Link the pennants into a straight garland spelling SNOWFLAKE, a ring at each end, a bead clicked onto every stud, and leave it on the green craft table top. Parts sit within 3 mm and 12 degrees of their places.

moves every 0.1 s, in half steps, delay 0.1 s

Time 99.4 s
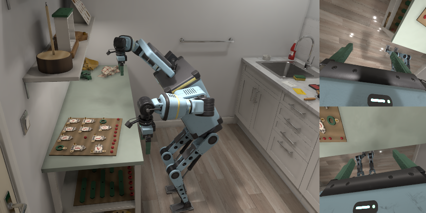C528 R435674706500600499473501596110e460647773 L491695511500600500473500596110e562651539

hold
R500502500 L500502500
Re500494502 Le500494498
R500502500e501486504 L500502500e503486497
Re501480506 Le503480497
Re501480506 Le503480495
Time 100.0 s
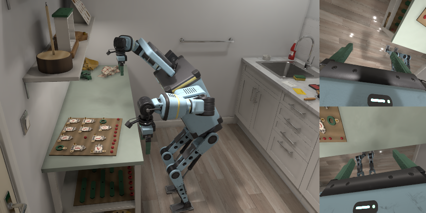C528 R435674705500600499473501596110e460645774 L491694511500600500473500596110e563650539

Re503478507 Le503480495
R500500500e503480507 L500500500e503480497
R500498500e501484504 L500498500e502482499
Re501490502 L500498500e500490498
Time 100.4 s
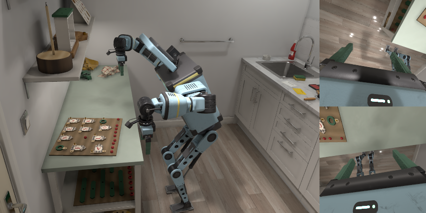C528 R435674705500600499473501596110e461641775 L491695511500600500473500596110e563646538

hold
hold
hold
hold
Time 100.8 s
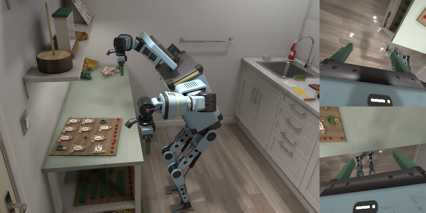C528 R435674706500600499473501596110e461640775 L491695511500600500473500596110e563644538

hold
R497510493500496500460 L500500500
R493526484500490500460
R488548471500482500460
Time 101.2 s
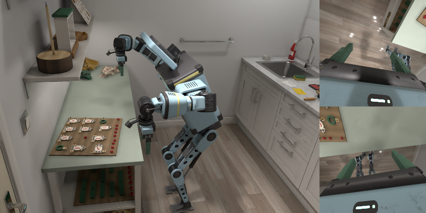C528 R435675705500600499471501596097e460640775 L491694511500600500473500596110e563644538

R483566459500474500471
R479582450500468500500
R478588444500466500500e465530459
R479592442500466500500e466528453
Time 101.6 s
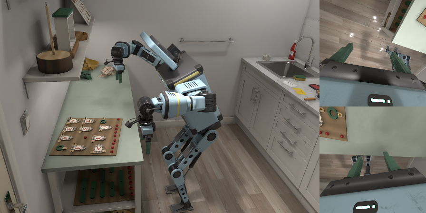C528 R431690695501600499453501588061e455645770 L491695511500600500473500596110e564644538

R479592442500466502500
R476594443500464502500
R476590443500466500500
R479584448500468500500
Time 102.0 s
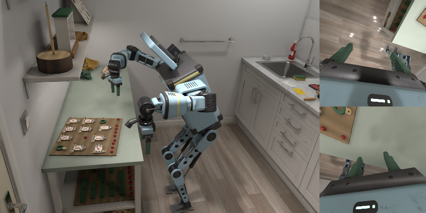C528 R427710683500600500432500573061e447653759 L491695511500600500473500596110e564644538

R482574453500472502500e480532452
R485554466500478502500
R491534479500486500500
R496514491
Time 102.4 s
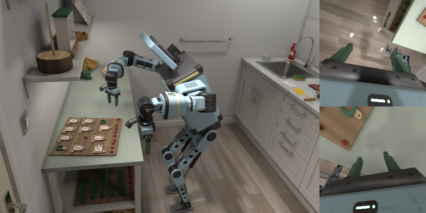C528 R423724674500600500419500559061e443660748 L491695511500600500473500596110e563645538

hold
R500500500
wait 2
Re497518503 Le500498500
Re495536505
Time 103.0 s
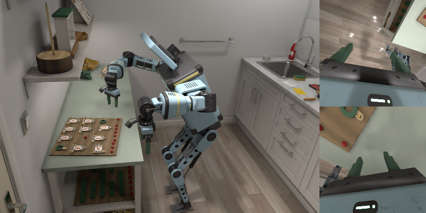C528 R423725673500600500419500558061e443662747 L491695511500600500473500596110e564645538

Re494550507
Re495550503
Re496550499
Re498548500
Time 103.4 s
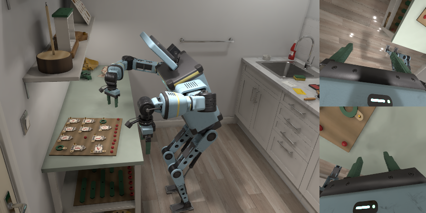C528 R423725673500600500419500558061e441671748 L491694511500600500473500596110e564644538

Re499540498
hold
hold
hold
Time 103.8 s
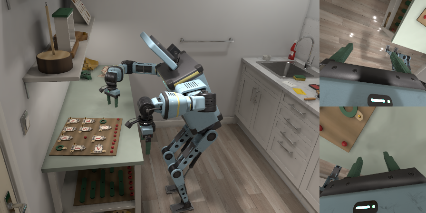C528 R423725673500600500419500558061e441679748 L491695511500600500473500596110e564644538

hold
R498502491500496500500
R493502484500490500500
R488504471500482500500
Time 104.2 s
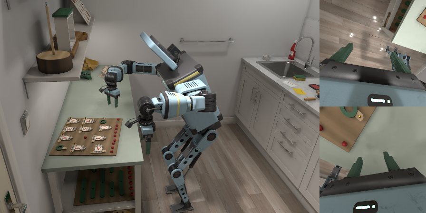C528 R423725673500600500418500557061e441678747 L491694511500600500473500596110e564644538

R483506459500476500500
R481508448500470500500
R478510444500466502500
R477510441500464502500
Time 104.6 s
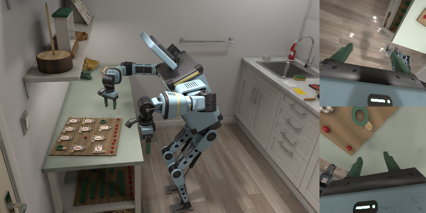C528 R420726664500600500410500543061e440679738 L491695511500600500473500596110e563644538

R477510441500464500500
R477510441500464500500
R477510441500464500500
R480510446500466500500
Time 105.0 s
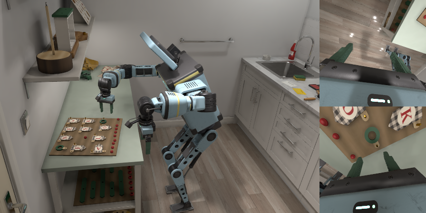C528 R415729651500600500401500517061e441680724 L491695511500600500473500596110e563644538

R482512453500472502500
R487514468500480502500
R492516482500488502500
R496512493
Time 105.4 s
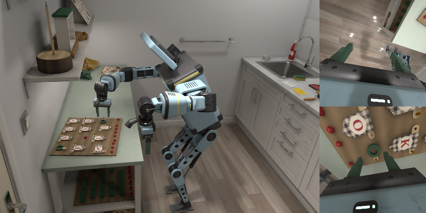C528 R412731641500600500400500496061e444680711 L491695511500600500473500596110e563644538

hold
hold
hold
hold
R500506502
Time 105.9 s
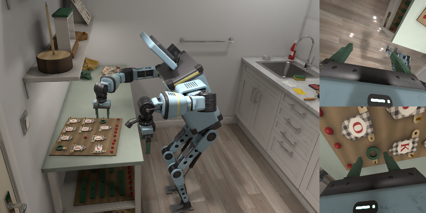C528 R411733640499600500400499494061e444681710 L491695511500600500473500596110e563644538

R499516504
R499528504500502500500
R497534503e500510502
R500530502
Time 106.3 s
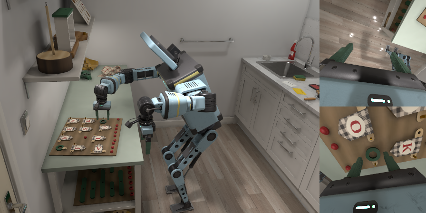C528 R411737641499600500400499495061e444683711 L491695511500600500473500596110e564644538

R500520500
R500512500
R500504500
hold
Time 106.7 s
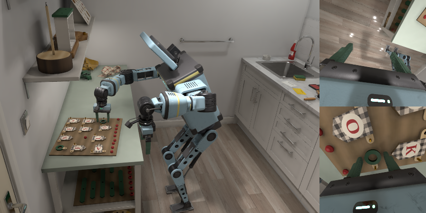C528 R411741641499600500400499495061e444684711 L491695511500600500473500596110e564644538

hold
R500500500500500500460
R500500500500500500460
R500500500500500500460
R500500500500500500490
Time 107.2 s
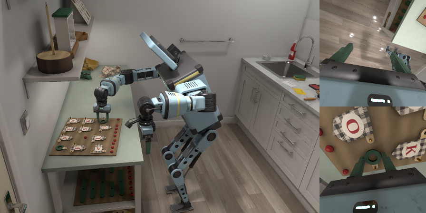C528 R411741641499600500400499495047e444684711 L491695511500600500473500596110e564644538

R500492500500500500490
R500480500500500500490
R500464508500498500500
R504450526500496498500
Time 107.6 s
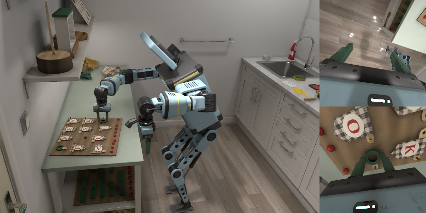C528 R411739641499600500400499495046e444683711 L491695511500600500473500596110e563644538

R506452555500490498500
R508474586500484500500
R511506591500484500500e489504600
R509534574500488498500e496514577
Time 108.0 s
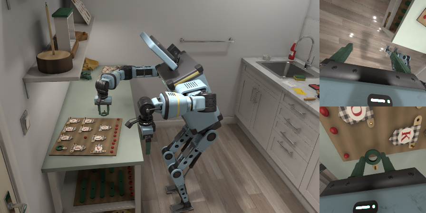C528 R412730652499600500401499488046e441680724 L491695511500600500473500596110e564644538

R506546545500492498500
R502542517
R501528502
hold
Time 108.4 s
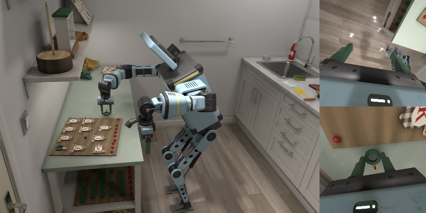C528 R413738663500600500402499482046e440684735 L491695511500600500473500596110e564644538

R500502500
hold
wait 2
R500508500500498500500
R500514500
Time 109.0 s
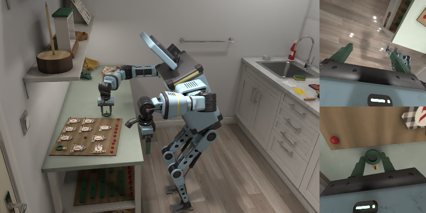C528 R413739663499600500402499482046e441685735 L491695511500600500473500596110e564644538

R500518500
R500516500
R500512500
hold
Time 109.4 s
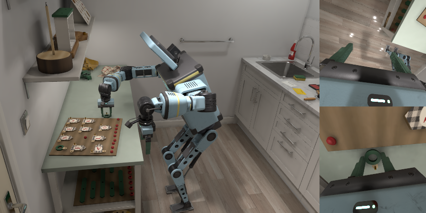C528 R413743663500600500402500481046e441686735 L491695511500600500473500596110e564644538

R500504500
hold
hold
R500504500500498500513
hold
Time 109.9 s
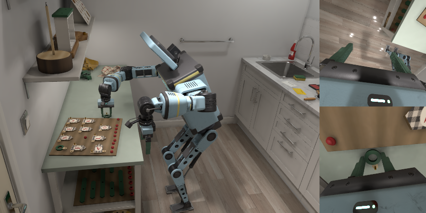C528 R413743663499600500402499481046e441686735 L491695511500600500473500596110e564644538

hold
hold
R500492500
R500482500
R500466500
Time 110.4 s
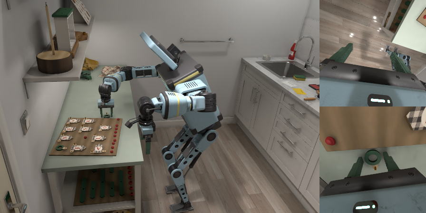C528 R413743663499600500402499480059e441687735 L491695511500600500473500596110e564644538

R500452500
R500450500
R500460500
R500476500
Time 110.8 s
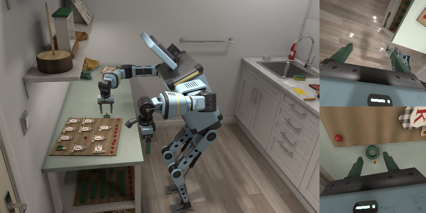C528 R413734663499600500402499480059e440682735 L491694511500600500473500596110e564644538

hold
R500498500
hold
hold
B501501502
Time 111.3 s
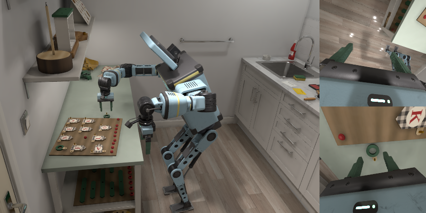C528 R413731663499600500402499480059e440681735 L491695511500600500473500596110e564644538

B504505509
B508511518
B513518528
B517523536
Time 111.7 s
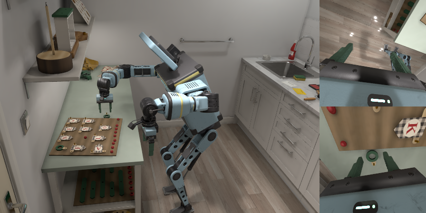C528 R412731655499600499403499476059e438681730 L496694506500600500469500595110e566644536

B519528544
B522532550
B524535555
B525536558
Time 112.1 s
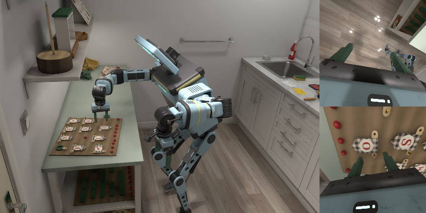C528 R412731621500600499407499464059e428681701 L515694485500600500457500590110e580644525

B525537559
B525537558
B524536557
B523534554
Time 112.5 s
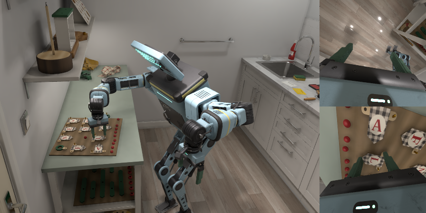C528 R419731578500600500415500448059e421681660 L544695462500600500442500581110e601644513

B521531549
B519527542
B516522535
B512516526
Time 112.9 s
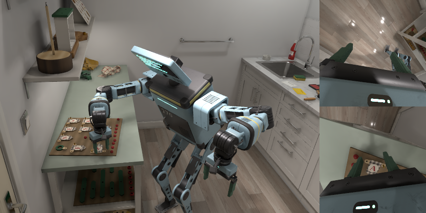C528 R430731545500600500423500436059e420681625 L570695447500600500431500572110e620644505

B507510517
B503504508
hold
hold
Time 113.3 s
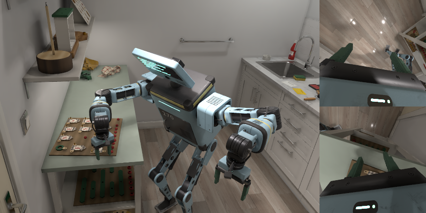C528 R434731535500600500426499433059e421681611 L579695444500600500428500569110e628644504

hold
hold
hold
hold
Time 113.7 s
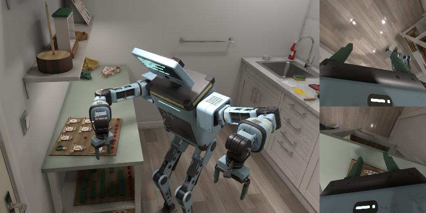C528 R434731535500600499426499433059e421681612 L578695444500600500428500569110e627644504

hold
R493500511500508500503
R486500523500518500500
R475500543500534500500
R465500560500550500500
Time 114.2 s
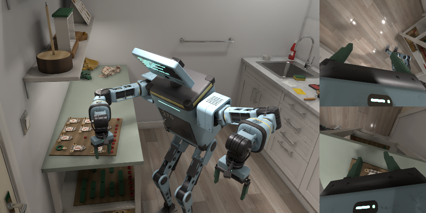C528 R433731538500600499422499438062e420681614 L578695444500600500428500569110e627644504

R455500578500564500500
R448500590500572500500e469498589
R446500596500576500500
R446498596500578498500
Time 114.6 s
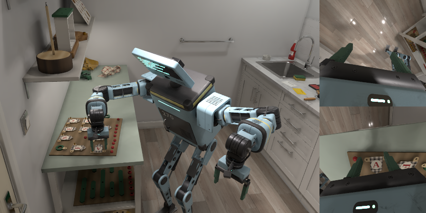C528 R423731553499600499403499478062e413682630 L578695444500600500428500569110e627644504

R446498596500578498500
R445500596500578500500
R445498596500578500500e499492592
R446500596500578500500
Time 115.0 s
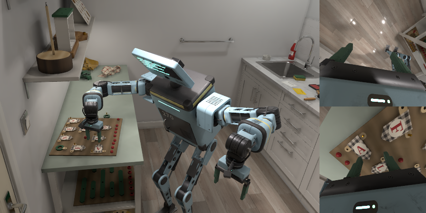C528 R411730573500600499406500535062e409683651 L578695444500600500428500569110e627645504

R446500596500578500500
R445500596500578500500
R445498596502578500500
R447500594502576500500
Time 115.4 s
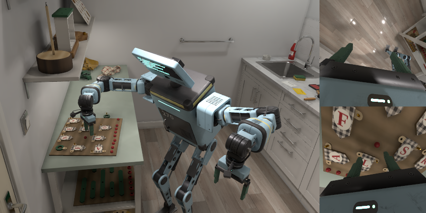C528 R399730594500600499441501581062e411682670 L578695444500600500428500569110e627644504

R453504586500568500500
R461510571500556500500
R474518541500534500500
R488524518500514500500
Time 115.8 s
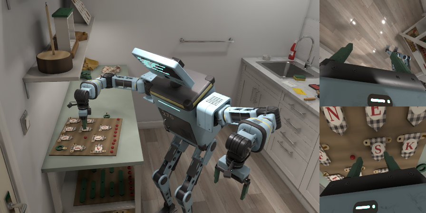C528 R388731612500600500487500599062e415681684 L578694444500600500428500569110e627644504

R497518505502504500500
hold
R500500500500500500500
hold
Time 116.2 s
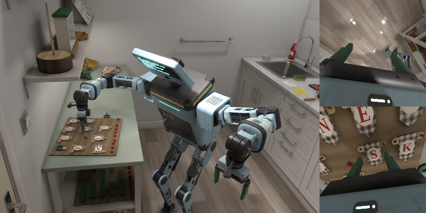C528 R386735614500600500494500600062e415682685 L578695444500600500428500569110e627644504

hold
R502512500
R501526502e503498507
R501532504
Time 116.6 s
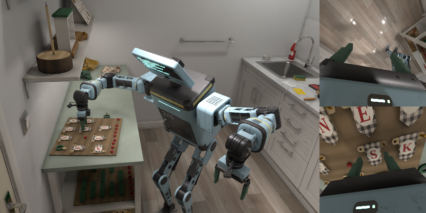C528 R386735614500600500494500600062e415682685 L578695444500600500428500569110e627644504

R500528502
R500518502
R500506500
hold
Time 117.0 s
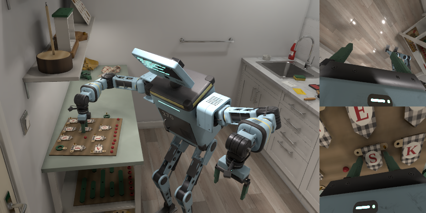C528 R387741614500600500494500600062e416683686 L578694444500600500428500569110e627644504

hold
R500500500500500500460
R500500500500500500460
R500500500500500500460
R500500500500500500490
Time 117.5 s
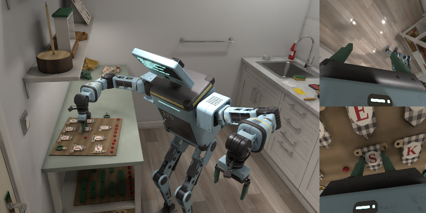C528 R387741614500600500494500600047e416683686 L578695444500600500428500569110e627644504

R500492500500500500490
R500480500500502500490
R504462509500500500500
R512448526
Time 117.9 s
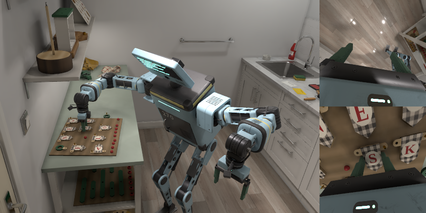C528 R387738615500600500495500600047e416682686 L578695444500600500428500569110e627644504

R525452551500496500500
R536472581500496500500
R545492597500496498500
R547498604500494498500
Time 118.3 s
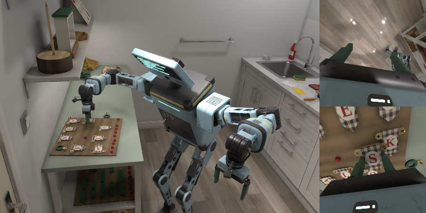C528 R392730628499600500492500600047e421679696 L578695444500600500428500569110e627644504

R546500601500494498500
R548500602500494498500
R548500602500494500500e591484577
R547498604500494500500e598484571
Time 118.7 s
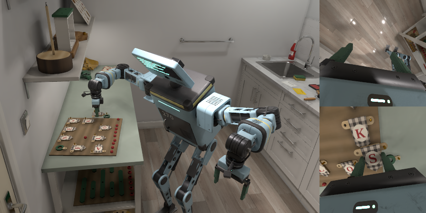C528 R402730650500600500488500599047e436675716 L578695444500600500428500569110e627645504

R546498601500494498500e602486563
R548500602500494498500e606488554
R543508595e601490542
R536522581502496500500e584488528
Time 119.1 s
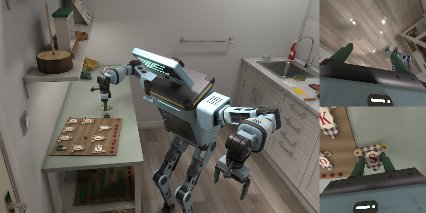C528 R411730672500600499483501599047e458672730 L578694444500600500428500569110e627644504

R526532555502496499500e556494517
R511532525
R501526506
hold
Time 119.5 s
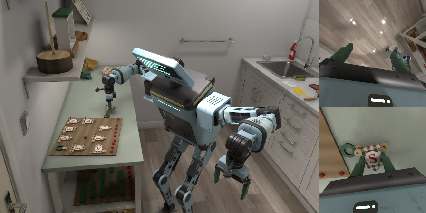C528 R416737682501600500482500598047e471671734 L578694444500600500428500569110e627644504

hold
hold
hold
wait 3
R500506498
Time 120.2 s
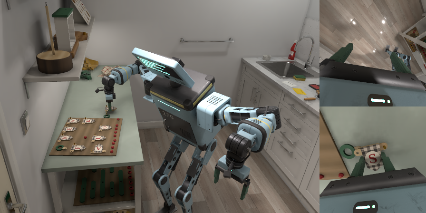C528 R415738682500600500482500598047e470671734 L578695444500600500428500569110e627644504

R501514496
R501518496
R500518500
R502518500
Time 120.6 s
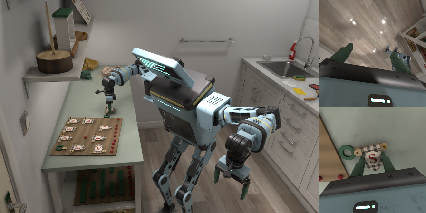C528 R416741681500600500482500598047e469671734 L578695444500600500428500569110e627644504

R500516500
R500510500
hold
hold
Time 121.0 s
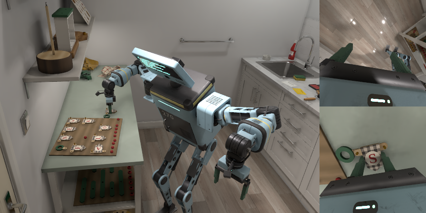C528 R416743681500600500482500598047e469671734 L578695444500600500428500569110e627644504

hold
hold
R500500500500498500513
hold
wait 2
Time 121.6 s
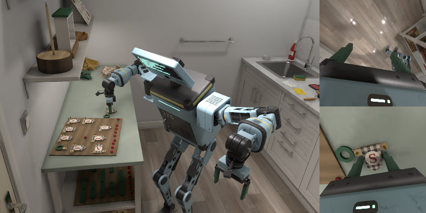C528 R416743681500600500481500598060e469671734 L578695444500600500428500569110e627644504

R500492500
R500480500e506506501
R497460495
R491438486500502502503
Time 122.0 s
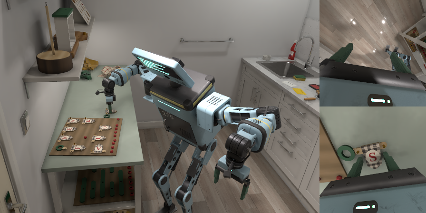C528 R416740681500600500481500598060e469671734 L578695444500600500428500569110e627644504

R478442462
R461466431500502500500e420508473
R445488411500504498500e393516458
R441498404500504500500e389516447
